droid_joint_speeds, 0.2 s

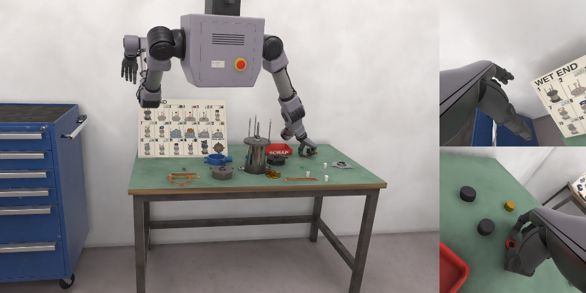R joints 4 32 50 -7 -53 92, 337 -674 -2, 0 0 -100, 1 -100 0, 9, tips 15 28 108, 22 61 109, 5 44 67, -11 40 59, -27 38 54. L joints 39 3 105 3 -108 1, 590 285 413, 0 0 -100, -100 0 0, 96, tips 15 12 123, 26 -105 124, 5 -106 125, -16 -106 122, -40 -102 103. Torso joints 518. Base. Camera -1321 440 653, 90 -31 -30, -31 -95 4

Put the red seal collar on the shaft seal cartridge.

[-0.16, 0.11, 0.41, 0.16, -0.27, -0.03, 1.00, 0.001, 0.005, 0.000, 0.000, 0.000, 0.000, 0.000, 0.003, -0.005, 0.000, 0.000, 0.000, 0.000, 0.000, 0.000, 0.00, -0.01, 0.00, -0.01, 0.00, 0.00, 0.00, 0.000, 0.000, 0.000, 0.000, 0.000, 0.000, 0.000, 0.000, 0.000, 0.000, 0.000, 0.000, 0.000, 0.000, 0.000, 0.000, 0.000, 0.000, 0.00]
